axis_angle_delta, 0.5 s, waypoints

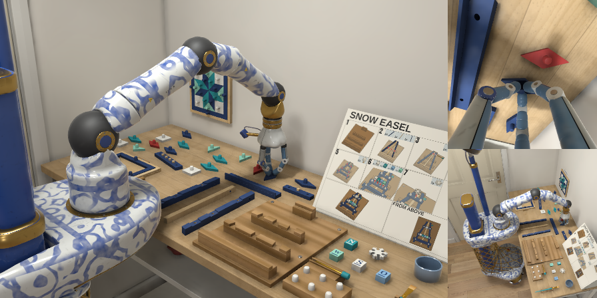R 656 -44 26, 1 0 -100, 100 -8 1, 8, tips 0 -12 146, 9 5 146, -11 6 146. Base. Camera -516 -963 696, 67 64 -37, 69 -72 0

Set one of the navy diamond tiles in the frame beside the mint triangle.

position: -2.8 3.0 6.3; rotation: 0.00 -0.14 0.99 1.4; gripper: 0.0; thumb: 0.0 0.6 -0.3; index: -0.7 -0.4 -0.4; middle: 0.8 -0.4 -0.5
